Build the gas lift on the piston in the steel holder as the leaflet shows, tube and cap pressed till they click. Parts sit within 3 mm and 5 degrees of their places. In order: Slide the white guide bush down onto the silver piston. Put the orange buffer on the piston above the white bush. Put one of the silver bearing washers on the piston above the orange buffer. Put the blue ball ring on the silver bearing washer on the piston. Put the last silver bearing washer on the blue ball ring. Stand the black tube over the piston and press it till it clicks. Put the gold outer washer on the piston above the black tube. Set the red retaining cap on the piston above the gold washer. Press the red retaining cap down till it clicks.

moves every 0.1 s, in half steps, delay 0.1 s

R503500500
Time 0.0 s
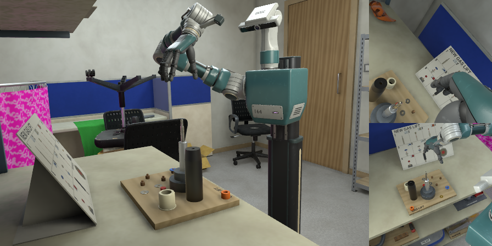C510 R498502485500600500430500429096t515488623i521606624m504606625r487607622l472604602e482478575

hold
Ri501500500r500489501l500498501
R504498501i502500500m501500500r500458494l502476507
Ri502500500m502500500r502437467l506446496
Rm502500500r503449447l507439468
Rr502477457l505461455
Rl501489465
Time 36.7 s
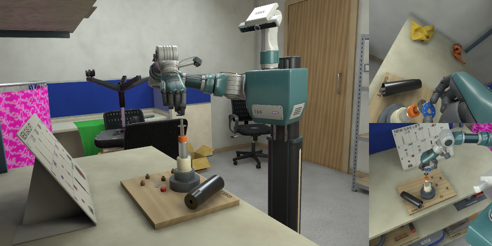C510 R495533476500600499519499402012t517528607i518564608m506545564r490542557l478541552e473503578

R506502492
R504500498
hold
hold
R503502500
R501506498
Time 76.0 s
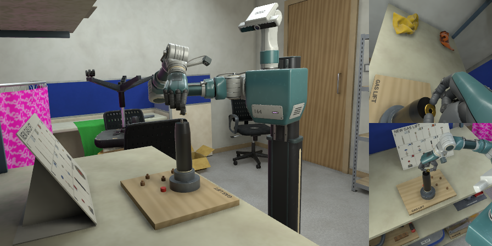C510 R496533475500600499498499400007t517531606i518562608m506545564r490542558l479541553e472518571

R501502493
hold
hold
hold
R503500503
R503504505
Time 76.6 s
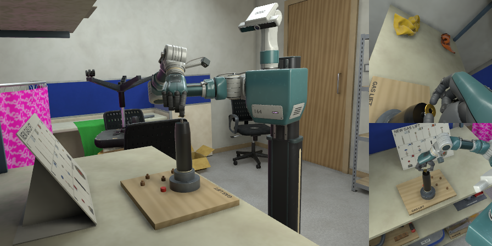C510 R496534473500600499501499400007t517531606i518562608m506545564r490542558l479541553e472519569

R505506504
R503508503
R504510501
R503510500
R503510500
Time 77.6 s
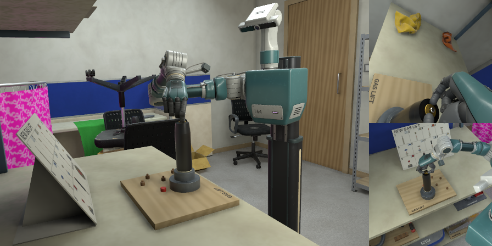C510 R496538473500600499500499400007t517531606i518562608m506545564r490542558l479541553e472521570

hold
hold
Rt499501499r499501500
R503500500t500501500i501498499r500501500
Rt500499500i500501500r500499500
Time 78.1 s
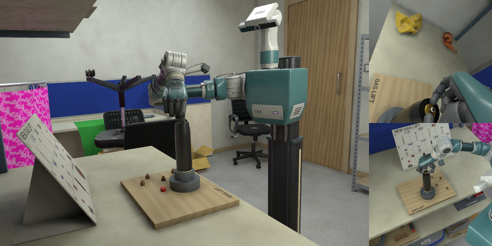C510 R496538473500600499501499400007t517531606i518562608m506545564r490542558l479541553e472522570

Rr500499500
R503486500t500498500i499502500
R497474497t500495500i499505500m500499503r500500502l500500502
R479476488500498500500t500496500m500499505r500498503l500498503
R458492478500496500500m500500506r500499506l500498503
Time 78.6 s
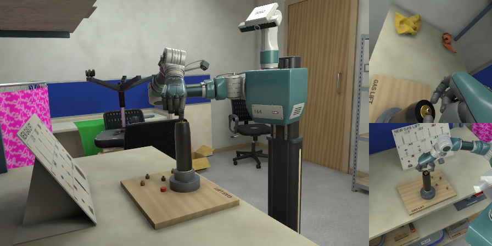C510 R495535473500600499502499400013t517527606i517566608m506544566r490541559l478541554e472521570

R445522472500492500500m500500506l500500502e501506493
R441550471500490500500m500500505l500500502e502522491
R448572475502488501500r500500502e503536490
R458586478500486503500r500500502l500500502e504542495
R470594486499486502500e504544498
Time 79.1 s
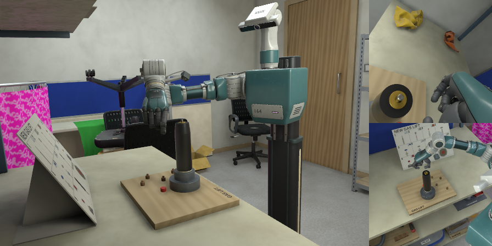C510 R480547466500600500511500401015t517526606i517568608m506544574r490540565l478539557e472524567

R484596492500486500500l501500502e506546502
R495598496500486500500
R504596501499486502500
R512584505499490502500
R516566506500494500500
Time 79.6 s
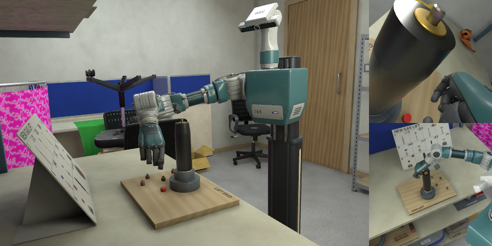C510 R476573464500600500524500403015t517526606i517568608m506544574r490540566l479540559e474537567

R516546506500496500500
R513530506
R507514504502498501500
hold
hold
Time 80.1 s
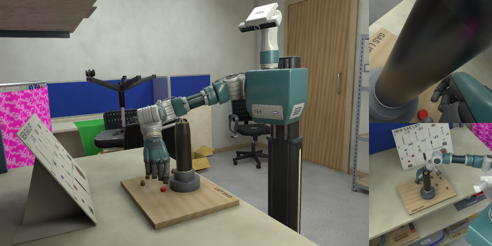C510 R479583465500600500527500404015t517526606i517568608m506544574r490540566l479540559e475542569

hold
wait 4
R500512500
R499526502
R499532502
R502528501
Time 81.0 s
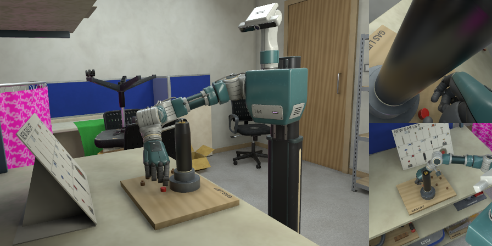C510 R478585465500600500527500404015t517526606i517568608m506544574r490540566l479540559e476543569

R503522500
R503514500
hold
R504502501
hold
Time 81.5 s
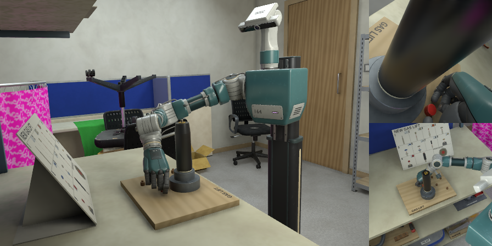C510 R478591465500600500527500404015t517526606i517568608m506544574r490540566l479540559e476546569

hold
Rt500503500i500497500
Rt501505500i501495500
Ri501495500
Rt500503500i501494500
Ri501495500
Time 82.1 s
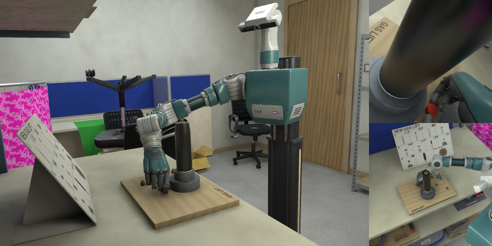C510 R478591465500600500527500404008t518530606i518563608m506544574r490540566l479540559e476546569

Rt499502500i500494500
Rt500499499i500498498
Rt500502498i500497497m500500498r500500498l500500498
R503498500t501505497i501496496m500500497r500500497
R503488500i501496498m500500497l501500497e497490500
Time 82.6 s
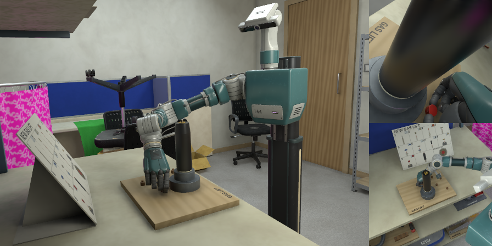C510 R478591465500600500527500404006t517531606i518560607m506544573r490540565l479540558e476546569

R503474500t501505498i501494498m500500497r500500497e494484501
R503454500i501493498m500500497r500500497l501501498e494482501
R503434500500498500500i501493497m500500497r500500497l500500498e493474496
R503412500m500500497r500500497l500500498
R503398500500496500500
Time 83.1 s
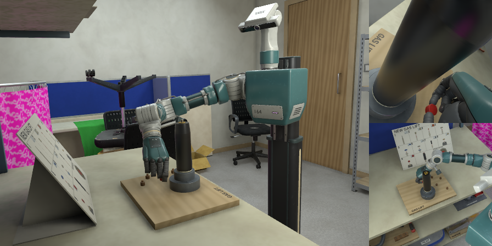C510 R478579465500600500528500404005t518532606i518560608m506544568r490540560l479540555e475541569

R504390501500494500500m500500497r500501497l500501498
R509390502
R515390504500496500500e495450488
R522394508500494500500m500501498r499501499l500501498e496450486
R534400513500494500500e497454487
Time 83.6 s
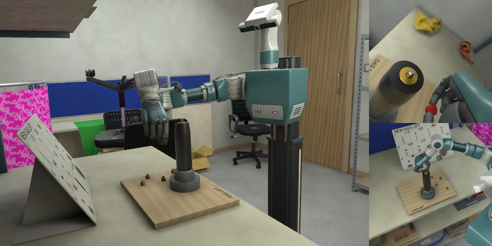C510 R480550466500600500531500405005t518533606i518560608m506544564r490541557l479541552e473529566

R546412517500496500500e498458493
R556438520500498500500r500502499
R560466524500498500500
R550488521
R535500514
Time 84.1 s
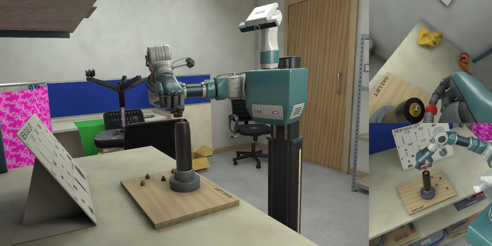C510 R493533472499600500535500406005t518533606i518560608m506545563r490543556l478542551e472520566

R519504505
hold
hold
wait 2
R504500501
R503504503499498502500
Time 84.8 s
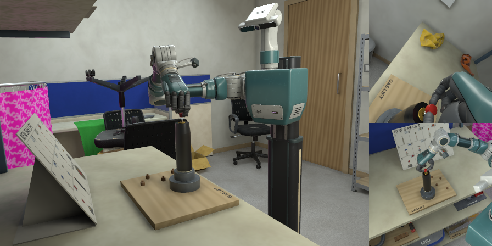C510 R496533473500600500535500406005t518533606i518560608m506545563r490543556l478542551e472520567

R502508504496498502500
R502510501
R503510500
R503510500
R503510500
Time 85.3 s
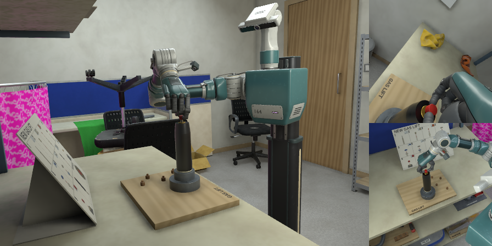C510 R496536473499600498535498406005t518533606i518560608m506545563r490543556l478542551e472522568

R504510501
hold
Rt499504498i502492496
hold
hold
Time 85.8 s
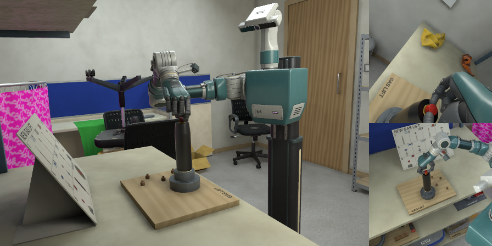C510 R496537473499600498535498406005t518533606i519560608m506545563r490543556l478542551e472523569

hold
hold
hold
hold
R503498500t500502499i500496498
Rt500501500i500499500
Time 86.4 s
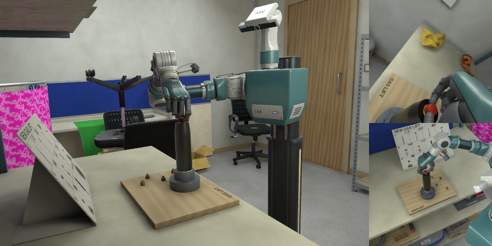C510 R496537473499600498535498406005t518533606i519560608m506545563r490543556l478542551e472523569

Rt500499500i500501500
Rt500498500i500501500
Rt500497500i500502499
hold
hold
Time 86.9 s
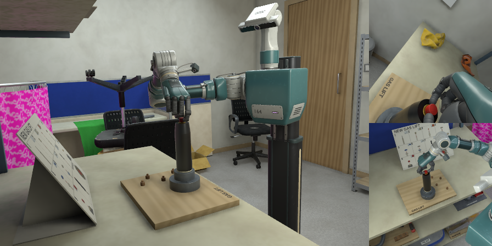C510 R496537473499600498535498406008t517531606i519562608m506545563r490543556l478542551e472523569

Ri500502500m500499504r500498503l500499503
R503496500i499501500m500498507r500497504
R503490500m500498508r500500505l501498506
R503486500503500500500m500500506r500499503l500499504
R503486497m500501504r500500502l500500503
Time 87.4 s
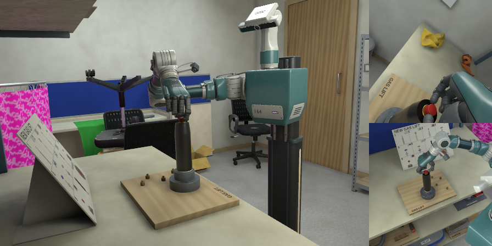C510 R496536473499600498535498406009t518529606i518564608m506543569r490541560l478540554e472522569

R503490497503500500500m500501503r500500502l500500502
R501494498r500500502
Rr500500502
Rr500500502l501500501
Rr500500502
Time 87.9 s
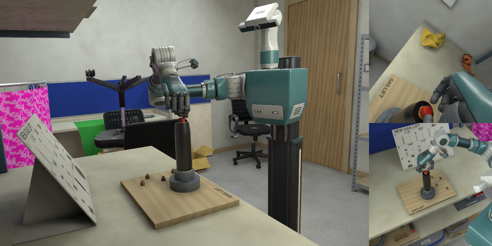C510 R495534473500600500535500406010t518529606i518564608m506544574r490541564l478540558e472521567

Rt500505500i500495500l500499501
Rr500499501
R503502500i501495500
Rt500502500i501495500
R504500501i501495500
Rt500502500i500495500
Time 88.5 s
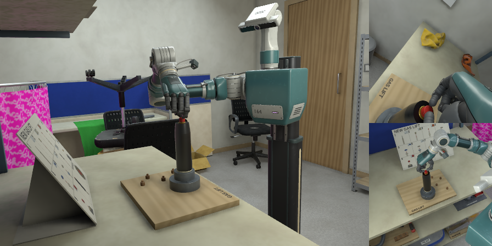C510 R495535473500600500535500406002t518534606i519558608m506544574r490540566l478539559e472521567

Rt500503500i500495500
Rt500503500i500496500
R503502500t500503500
R503508500t500503500
R503512500t500504500
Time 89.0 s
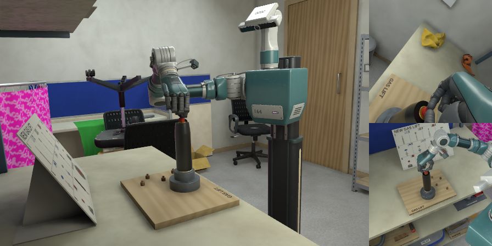C510 R495535473500600500535500406000t518538607i519552608m506544574r490540566l478539559e472521567

R503518500t500504500
R502522501t500502500
R502526501t501502498i501496498m500500499
R500532500t501506496i501492496m500500497r500500497l501501498
R500534500t502510495i502489495l501501497
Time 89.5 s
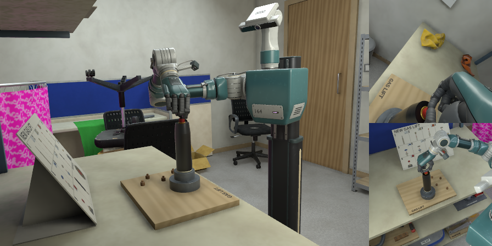C510 R496536473500600499535499406000t517540605i519552606m506544574r490540566l478539559e472522567

R502534501i500491496m500500497r500500497
R502534501i499492497m500500497r500500497l501500498
Rm500500497r500500497l501500498
Ri501491497m500500497r500500497l500500498
Rm500500497r500500497l500500498
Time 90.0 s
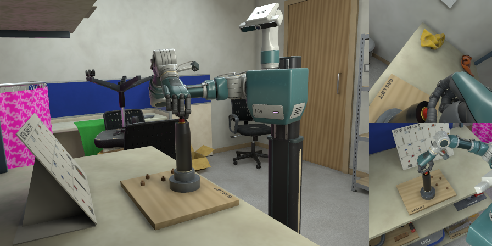C510 R496536473500600498535498406000t516541603i520551605m506544569r490540561l479539556e472523567

R499528502t502508497i501492497m500500498
R499514502t502501500i500500501m500500502r500500502l500500501
R498502499t501493503i498510503m500500505r500501505l501499503
R500496500t501489503i498514503m500500507l500499505
R504492501i497514503m500500502r500500504l500500504
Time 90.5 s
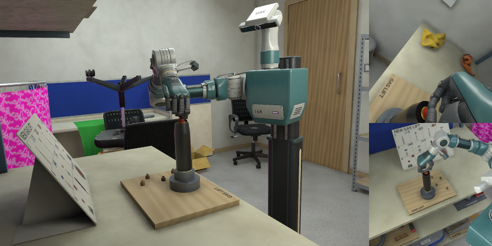C510 R495536473500600500535500406000t517540604i520552605m506544569r490540561l479539555e472522567

R506494502t500491502i498510501m500500502
R506500502t500497500i499502500m500500502r500500502
R504508501i500499500l500500501
R504514501t500501500
R503512503
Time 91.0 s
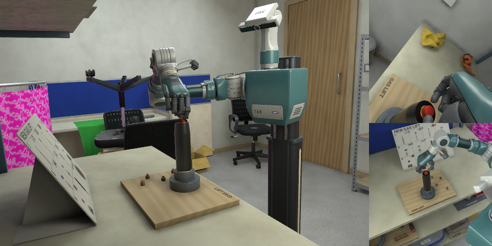C510 R496536473500600500535500406011t517529606i517566608m506544574r491540566l479539559e472522567

R503508503
hold
hold
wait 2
Rt500501500i500497500
Rt500504500i501495500
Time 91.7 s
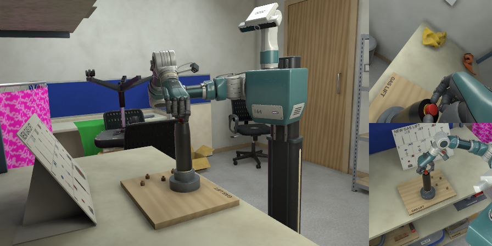C510 R496538473500600500535500406010t517529607i517565608m507544574r490540566l478539560e472523568

Ri501495500
Rt500504500i501494500
Rt500500499i500498499
Rt500503497i500496497m500500498r500500498l500500498
Rt501506496i501493495m500500497r500500497l501500497
Rm500500497
Rt501508497i502491496m500500497r500500497l501501497
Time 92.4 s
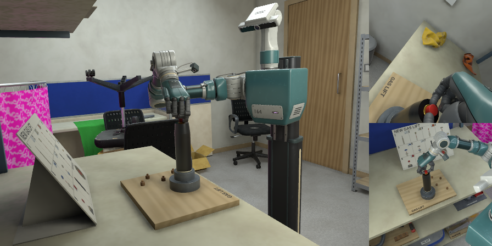C510 R496538473500600500535500406005t518532606i518561608m507544572r491540564l479539558e472523568

R504496501t500505498i501494497m500500497r499500497
R504494501t500503499i501496498m500500497l500500498
R503494500m500500497r500500497l500500498
Rt500504498i501495497m500500497l500500498
Rt500505497i501494497m500500497r500501498l500501498
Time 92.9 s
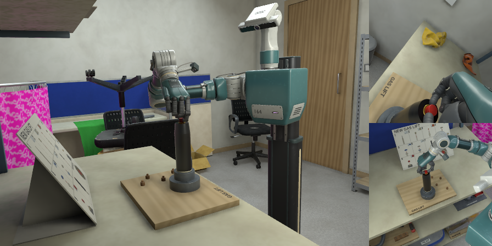C510 R496537473500600500535500406005t518532607i518561608m507544567r490540560l479540554e472523568

Rt500506497i501493497m500500497r500501498l500501498
Ri501492496
Rt500504498i501495498
R504498501t500501500i500499500m500500501r500500501l500500501
R504492501t500499500i500501500
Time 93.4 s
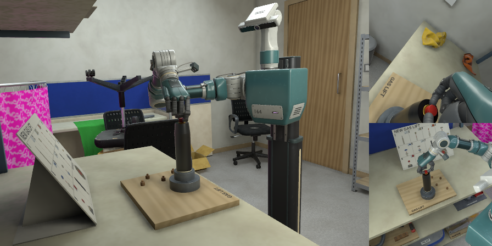C510 R496537473500600500535500406005t518532607i518560609m507544564r490541557l478541552e472523568

R503478500t500498500i500502500
R503460500t500497499i500503499m500500501
R503444500t500495500i500506499m500500503r500500502l500500501
R503434500t499491500i499510499m500500505r500500503l500500502
R504438498t499490502i499511500m500500506r500500504l501498503e503462487
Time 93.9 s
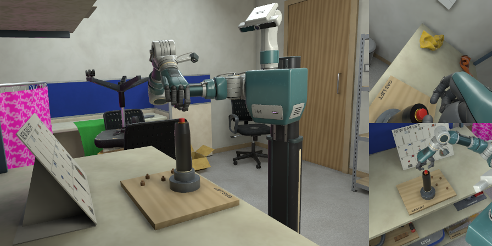C510 R496527473500600500535500406012t518527607i518565608m507544567r490541559l478541554e472519566

R504448498t499494500i499507500m500500505r500500504l501498503
R503462500i499503500m500500504l501499504
R504478501l500500503
R504490501r499500502l500500502
Rl500500501
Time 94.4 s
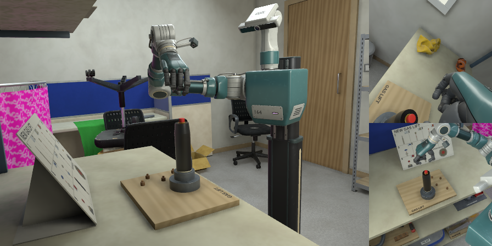C510 R496517473500600500535500406024t517520607i516574608m507544574r490541564l479539559e473512563

R503500500
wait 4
R503502500
hold
hold
R504498501
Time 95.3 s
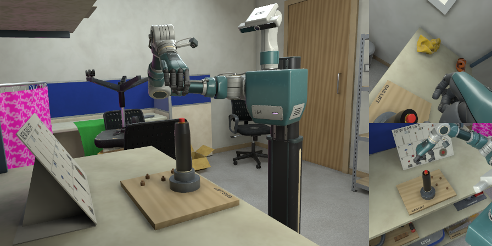C510 R496517473500600500535500406024t517520607i516574608m507544574r490541565l479539559e473512563

hold
hold
hold
hold
hold
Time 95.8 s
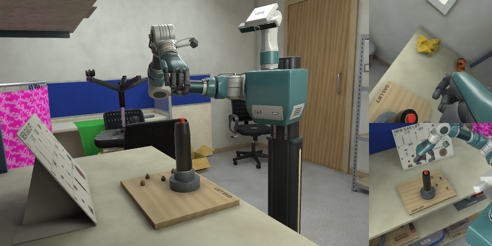C510 R496517473500600500535500406024t517520607i516574608m507544574r490541565l479539559e473512563

hold
hold
hold
hold
hold
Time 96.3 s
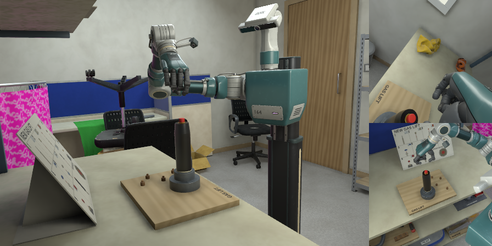C510 R496517473500600500535500406024t517520607i516574608m507544574r490541565l479539559e473512563

done
